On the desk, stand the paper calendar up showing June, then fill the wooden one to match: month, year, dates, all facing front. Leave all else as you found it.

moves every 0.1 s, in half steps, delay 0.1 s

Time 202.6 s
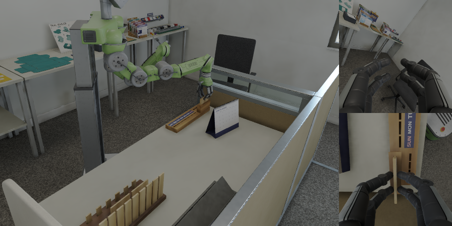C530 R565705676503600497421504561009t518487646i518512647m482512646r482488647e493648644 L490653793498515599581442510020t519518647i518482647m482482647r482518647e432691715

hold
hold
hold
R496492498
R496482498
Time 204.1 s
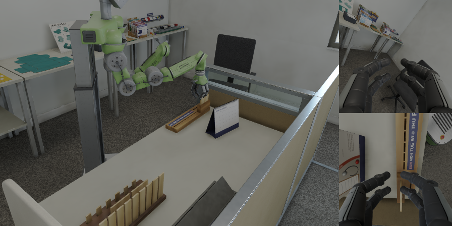C530 R552694652507600499421507561020t518482646i518518647m482517647r482482647e477654630 L490653792498515599581442510020t519518647i518482647m482482647r482518647e432691715

R444496400500500498500
R444496400500500498500
R453496413500500498500
R473498451
R490500483
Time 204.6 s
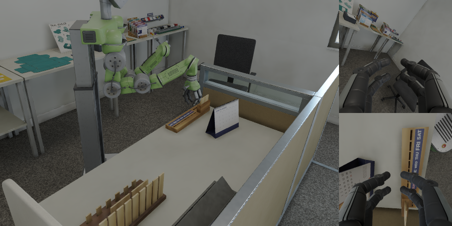C530 R539693628511599500421509561020t518482646i518518647m482517647r482482647e462660618 L490653792498515599581442510020t519518647i518482647m482482647r482518647e432690715

hold
hold
hold
hold
B499499500
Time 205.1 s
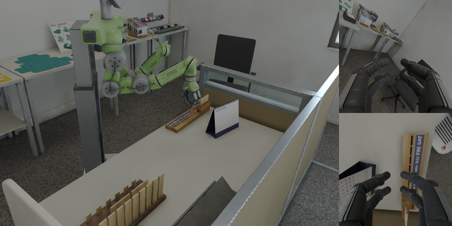C530 R538693626510599500421508561020t518482646i518518647m482517647r482482647e461660617 L491653793498515599581442510020t519518647i518482647m482482647r482518647e432690715

B494494500
B485485501
B475475502
B466466502
B459459502
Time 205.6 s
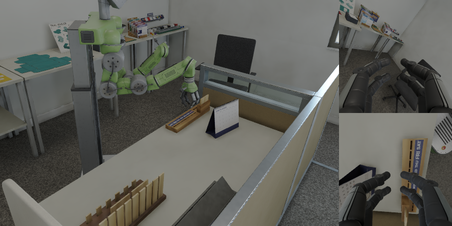C530 R535693621510599499421508560020t518482646i518518647m482517647r482482647e456660611 L486654788498515599581442511020t519518647i518482647m482482647r482518647e427690709

B456456502
B457456502
B460460502
B466466502
B474474502
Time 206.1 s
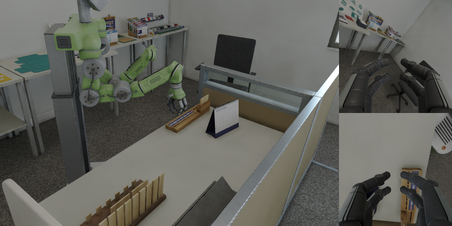C530 R515693596511599500420508560020t518482646i518518647m482517647r482482647e438660587 L465652762497515599581442511020t519518647i518482647m482482647r482518647e409690685

B485484501
hold
hold
hold
hold
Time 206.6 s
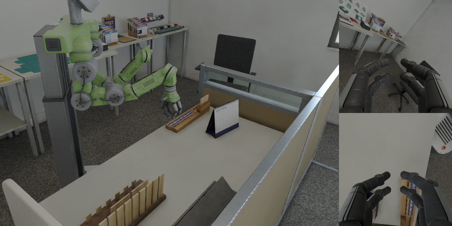C530 R509693588511599500420508560020t518482646i518518647m482517647r482482647e432660579 L459652754497515599581442511020t519518647i518482647m482482647r482518647e402690677

hold
hold
hold
hold
hold
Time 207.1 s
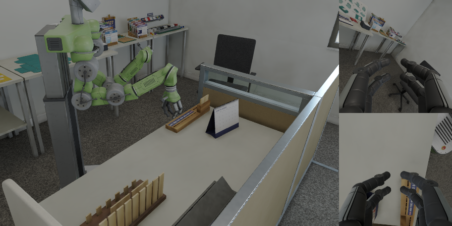C530 R509693589511599500420508560020t518482646i518518647m482517647r482482647e432660579 L459652755497515599581442511020t519518647i518482647m482482647r482518647e402690677

hold
R499496456500500498500e503512486 Le500498500
R499492411e505522472 Le500496500
R499498387502500496500
R502506386
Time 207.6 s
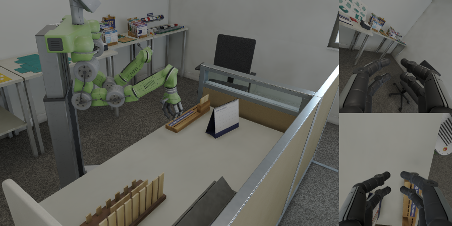C530 R510692581511599500420509560020t518482646i518518647m482518647r482482647e433662576 L459653755497515599581442512020t519518647i518482647m482482647r482518647e402690677

R502512386500500496500
R503510388500500496500
R499510389500500496500
R493510389500500496500
R485510388501500494500
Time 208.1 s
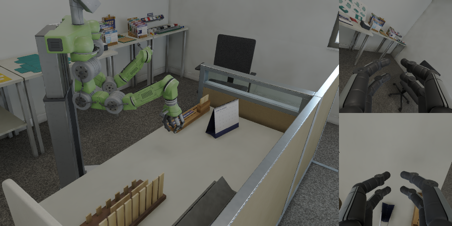C530 R511695551514599503420510560020t518482646i518518647m482518647r482482647e434666566 L459653755497515599581442511020t519518647i518482647m482482647r482518647e402690677

R479510389e494506459
R469512392498500496500
R462510396499500494500
R454514399501500494500
R448512400500500496500
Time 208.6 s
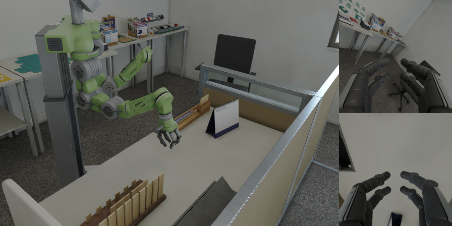C530 R505698523518598504421512559020t518482646i518518647m482518647r482482647e433668555 L459653755497515599581442511020t519518647i518482647m482482647r482518647e402690677

R441512404500500496500
R437510407500500496500
R433512411500500496500
R428512414500500496500
R424512416500500496500
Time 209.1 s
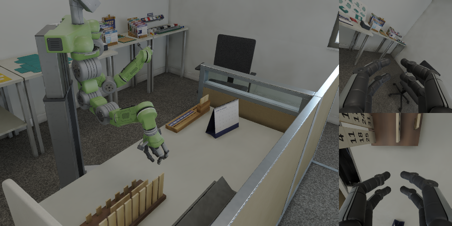C530 R491702497522597506421514559020t518482646i518518647m482518647r482482647e427670545 L459653755497515599581442511020t519518647i518482647m482482647r482518647e402690677

R422510420500500496500
R420510421500500496500
R417512423500500496500
R417512423500500496500
R417512423500500496500
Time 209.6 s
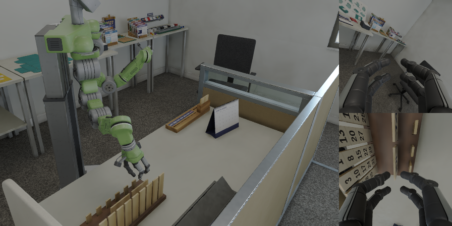C530 R471705476526596507421517559020t518482646i518518647m482518647r482482647e420671535 L459653755497515599581442511020t519518647i518482647m482482647r482518647e402690677

R417510423500500496500
R417510423
R417510423500500496500
R417512423
R419512425498500496500
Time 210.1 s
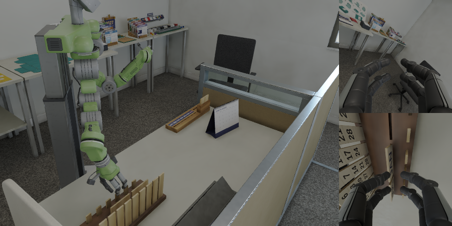C530 R450709455529595509422518559020t518482646i518518647m482518647r482482647e413669521 L459653755497515599581442511020t519518647i518482647m482482647r482518647e402690677

R423512430498500496500
R434516441
R450522455500500498500
R471518473
R483510486
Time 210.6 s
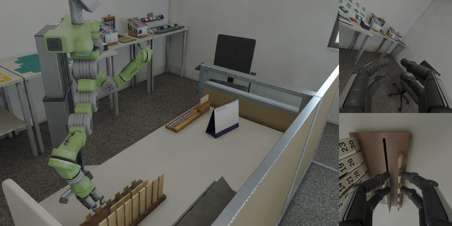C530 R432713438533594511422520559020t518482646i518518647m482518647r482482647e405664508 L459653754497515599581442511020t519518647i518482647m482482647r482518647e402690677

Re498516498 Le500498500
hold
hold
hold
hold
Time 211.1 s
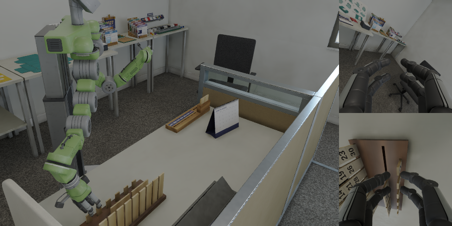C530 R430715436533594510422521559020t518482646i518518647m482518647r482482647e404665506 L459653755497515599581442512020t519518647i518482647m482482647r482518647e402689677

hold
hold
R500498502
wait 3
R492508501t500505500i500495500m500495500r500505500
R484516498
R486520499t500505500i500495500m500495500r500505500
R494518501498502500500t500505500i500495500m500495500r500505500
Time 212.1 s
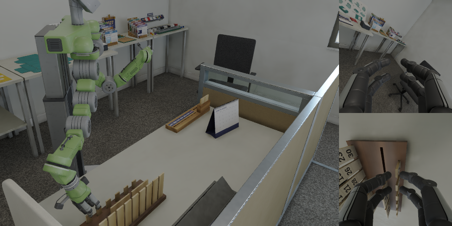C530 R429717436532594510422520559013t518486646i518515647m482515647r482485647e404666506 L459653755497515599581442511020t519518647i518482647m482482647r482518647e402689677

Rt500505500i500495500m500495500r500505500
R500504502t500505500i500495500m500495500r500505500
R500498502500500500500t500505500i500495500m500494500r500505500
Rt500499500i500500499m500495500r500505500
Rt500503498i500494497m500496498r500503498
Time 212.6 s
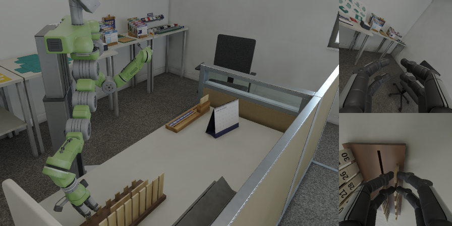C530 R429719436532594509422521560003t518491647i518511647m482508647r482492647e403670506 L459653755497515599581442511020t519518647i518482647m482482647r482518647e402689677

Rt500508496i500487494m500491495r500510495
Rt500513494i500482492m500484491r500516491
Rt500514494i500481491m500484491r500516491
R498496502t500513494r500516492
R498490502
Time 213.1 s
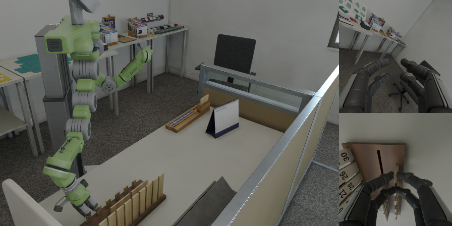C530 R429719436532594510422521560001t518492646i518509646m482505646r482494645e403670506 L459653754497515599581442511020t519518647i518482647m482482647r482518647e402689677

R498484500
R500476500
R497468506
R489460529 Le506508501
R482456554e492522537
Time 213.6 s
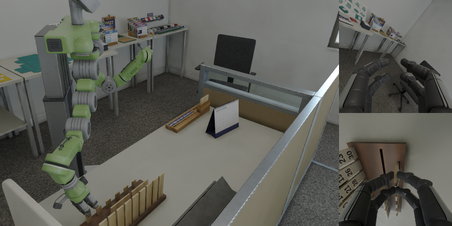C530 R429715436533594510422521560001t518492646i518509646m482505645r482494645e403668506 L459653754497515599581442511020t519518647i518482647m482482647r482518647e402689677

R502466579e500534556 Le502506500
R527480591
R548492599
R560500601
R564500599
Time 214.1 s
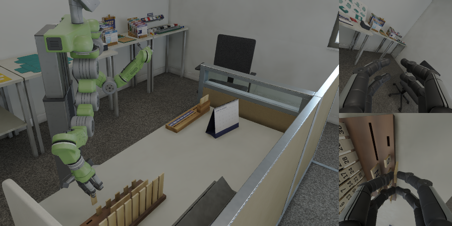C530 R432708455532594508423521560001t518492646i518509646m482505645r482494645e404675522 L459653755497515599581442511020t519518647i518482647m482482647r482518647e403691677

R562500597
R562500599
R562500599
R562500599
R557500592
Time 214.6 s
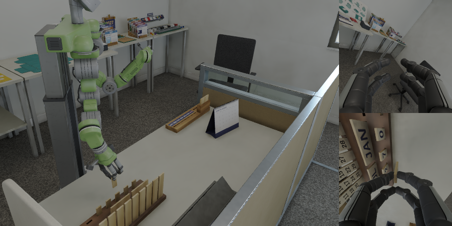C530 R448708480532594509423521560001t518492646i518509646m482505645r482494645e408680543 L459653754497515599581442511020t519518647i518482647m482482647r482518647e403691677

R536500562
R513500526
R502502504
hold
B501501500
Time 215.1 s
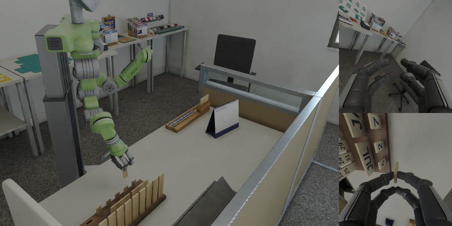C530 R456708493532594509423521560001t518492646i518509646m482505645r482494645e409682551 L459653755497515599581442511020t519518647i518482647m482482647r482518647e403691677

B506506500
B516515500
B528526500
B537534499
B542540499
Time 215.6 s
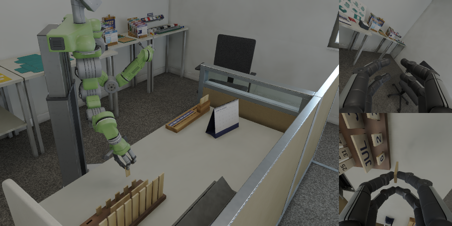C530 R460709498533594510423521560001t518492646i518509646m482505645r482494645e414682558 L463651759497514599580441511020t519518647i518482647m482482647r482518647e408691683

B543540499
B540537500
B532530500
B521520500
B510509500
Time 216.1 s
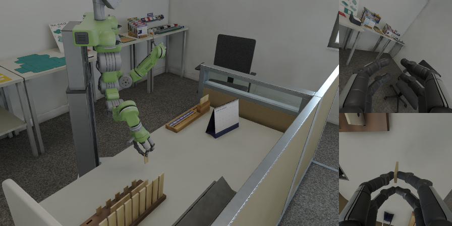C530 R480708522532594509423521560001t518492646i518509646m482505645r482494645e431682580 L483653784497515599581442512020t519518647i518482647m482482647r482518647e426691705

hold
hold
hold
hold
hold
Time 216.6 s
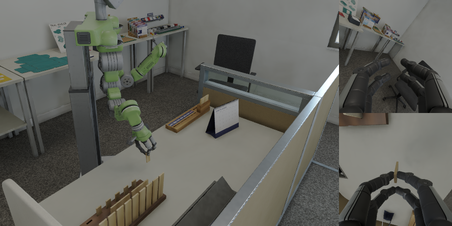C530 R480709523533594510423521560001t518492646i518509646m482505645r482494645e433682582 L484652784497515599581442511020t519518647i518482647m482482647r482518647e427691708

hold
hold
hold
R529482515e508484505 Le500502500
R563466533
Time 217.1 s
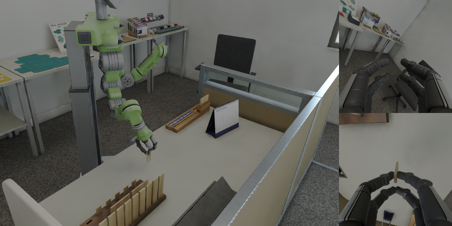C530 R481708524532594510423521560001t518492646i518509646m482505645r482494645e433682582 L485653785497515599581442511020t519518647i518482647m482482647r482518647e428691708

R588460545
R595466550
R601468551i500482492
R601468551
R599468550
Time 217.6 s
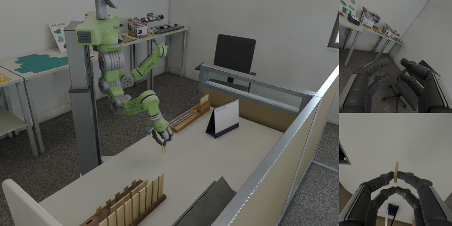C530 R503700535532594509422520560001t518492646i518509646m482505645r482494645e441676583 L485653785497515599581442511020t519518647i518482647m482482647r482518647e428691708

R597468552
R595470558
R592470562
R587472569
R583472577
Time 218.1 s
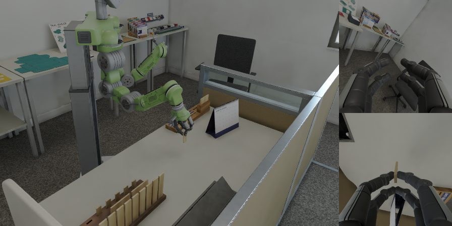C530 R528693549532594509422520560001t518492646i518509647m482505645r482494645e454671583 L485653785497515599581442511020t519518647i518482647m482482647r482518647e428691708

R574474586
R565476591
R556480598
R550480604
R539484609
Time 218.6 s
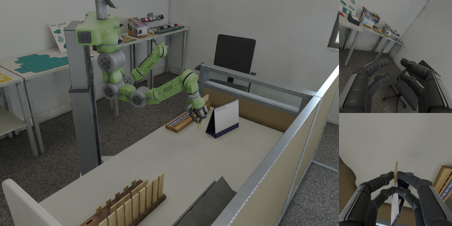C530 R548687571532594509423520560001t518492646i518509647m482505645r482494645e465667589 L485653785497515599581442511020t519518647i518482647m482482647r482518647e428691708

R533486610
R525488613
R518490614
R512492616
R508492615
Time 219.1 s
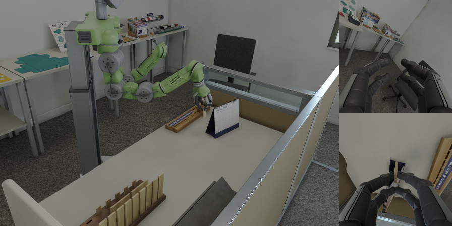C530 R556684600532594509423521560001t518492646i518509647m482505645r482494645e470664601 L485653785497515599581442511020t519518647i518482647m482482647r482518647e428691708

R506492617
R504494615502500500500
R502496615
R502496617e507480549 Le502502500
R502496617
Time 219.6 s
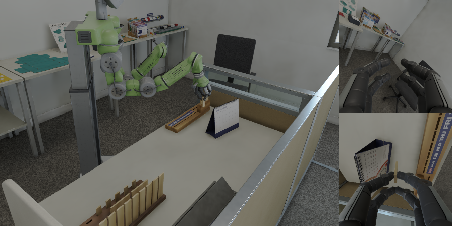C530 R558683631532594509423520560001t518492646i518509647m482505645r482494645e472662614 L484653786497515599581442511020t519518647i518482647m482482647r482518647e428691708

R504494615
R504494615
R504494615
R502494617
R502496615
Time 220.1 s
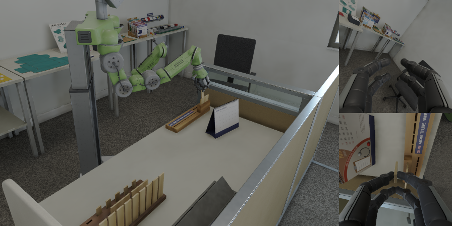C530 R559682661532594509423520560001t518493646i518509647m482505645r482494645e475656628 L485653786497515599581442511020t519518647i518482647m482482647r482518647e428691708

R503506611
R506518603
R506544583
R506568559
R507588533
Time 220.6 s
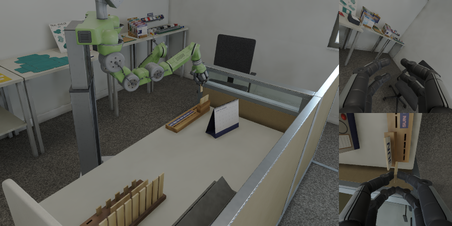C530 R561686689532594509423520560001t518493646i518509647m482505645r482494645e479650642 L484653786497515599581442511020t519518647i518482647m482482647r482518647e428691708

R507590515
R506588505
R504580502
R502554500
R500528500
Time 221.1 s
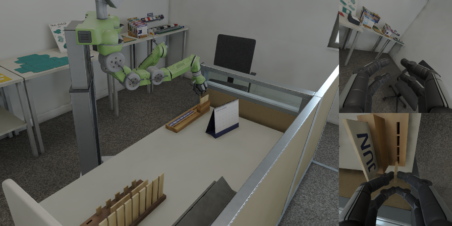C530 R562708695532594509423520560001t518493646i518509647m482505645r482494645e479658645 L484653786497515599581442511020t519518647i518482647m482482647r482518647e428691708

hold
R498502496
hold
hold
hold
